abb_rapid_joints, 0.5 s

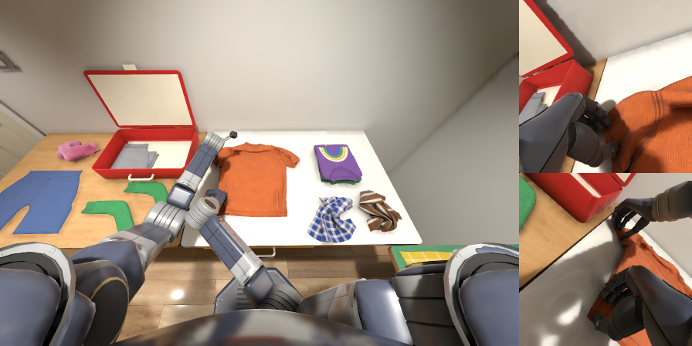R joints -88 35 47 69 -50 -66 45, 399 181 776, 0 0 -100, 100 9 0, 26, tips 15 26 124, 21 68 125, 4 67 125, -12 68 122, -28 70 109. L joints 10 43 -33 51 -9 -68 60, 657 227 776, 1 0 -100, -79 -62 0, 26, tips 15 -26 125, 21 -67 126, 4 -67 125, -12 -68 121, -28 -70 109. Torso joints 579. Base. Head 0 54. Camera 105 1 1430, 58 0 -81, 0 -100 0
T_ROB_R: MoveAbsJ [-88.4,35.0,47.3,68.8,-50.2,-66.1,44.7], vmax, fine, tool0;
T_ROB_R: g_MoveTo 26.1;
T_ROB_R: Set_thumb [14.6,26.2,124.3];
T_ROB_R: Set_index [21.0,67.5,125.1];
T_ROB_R: Set_middle [4.2,67.2,125.2];
T_ROB_R: Set_ring [-12.5,67.6,121.7];
T_ROB_R: Set_little [-27.7,69.7,109.2];
T_ROB_L: MoveAbsJ [10.0,43.2,-33.3,51.1,-9.4,-68.0,60.0], vmax, fine, tool0;
T_ROB_L: g_MoveTo 25.8;
T_ROB_L: Set_thumb [14.8,-26.3,124.6];
T_ROB_L: Set_index [20.8,-67.2,125.6];
T_ROB_L: Set_middle [4.2,-66.9,125.0];
T_ROB_L: Set_ring [-12.3,-67.9,121.4];
T_ROB_L: Set_little [-27.6,-70.0,109.3];
Set_torso [578.7];
Set_base [0.0,0.0,0.0];
Set_head [0.1,54.4];

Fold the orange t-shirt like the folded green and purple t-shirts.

T_ROB_R: MoveAbsJ [-87.6,35.5,47.2,67.9,-50.4,-65.6,44.5], vmax, fine, tool0;
T_ROB_R: g_MoveTo 9.8;
T_ROB_R: Set_thumb [14.9,34.7,124.4];
T_ROB_R: Set_index [21.0,59.4,125.1];
T_ROB_R: Set_middle [4.2,57.2,125.3];
T_ROB_R: Set_ring [-12.5,56.8,121.8];
T_ROB_R: Set_little [-27.7,59.4,109.3];
T_ROB_L: MoveAbsJ [10.0,43.3,-33.2,50.6,-9.2,-67.7,59.8], vmax, fine, tool0;
T_ROB_L: g_MoveTo 5.8;
T_ROB_L: Set_thumb [14.8,-36.6,124.6];
T_ROB_L: Set_index [20.9,-55.0,125.8];
T_ROB_L: Set_middle [4.2,-57.3,125.2];
T_ROB_L: Set_ring [-12.3,-57.7,121.5];
T_ROB_L: Set_little [-27.6,-59.8,109.3];
Set_base [0.1,0.0,0.0];
Set_head [0.2,54.4];
